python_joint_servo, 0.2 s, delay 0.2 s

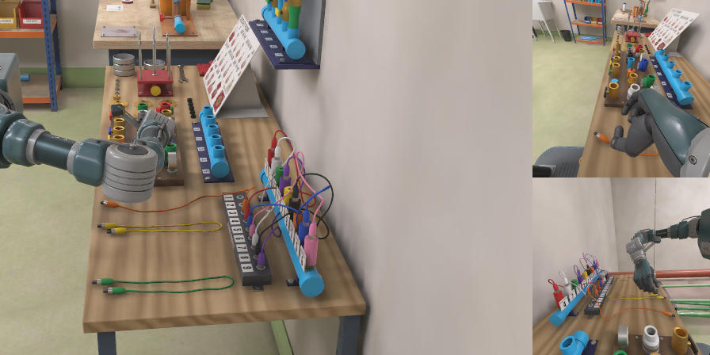R joints 84 32 -96 113 109 -43 6, 347 114 115, -48 15 -86, 29 96 0, 12, tips 18 28 107, 18 66 108, 6 44 74, -10 40 66, -22 39 59. Torso joints 647. Base. Camera 369 -1564 915, 18 88 -44, 98 -18 5
arm.servo_j([1.475, 0.558, -1.682, 1.978, 1.894, -0.751, 0.110])
arm.gripper.move(0.012)
arm.move_thumb(0.018, 0.028, 0.107)
arm.move_index(0.018, 0.066, 0.108)
arm.move_middle(0.006, 0.044, 0.074)
arm.move_ring(-0.010, 0.040, 0.066)
arm.move_little(-0.022, 0.039, 0.059)
torso.move(0.647)
base.move(0.000, 0.000, 0.000)

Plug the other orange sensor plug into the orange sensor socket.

arm.servo_j([1.440, 0.577, -1.806, 2.036, 1.693, -0.597, 0.267])
arm.move_thumb(0.018, 0.027, 0.107)
arm.move_index(0.018, 0.066, 0.107)
arm.move_middle(0.006, 0.043, 0.075)
arm.move_ring(-0.010, 0.041, 0.066)
arm.move_little(-0.021, 0.039, 0.059)
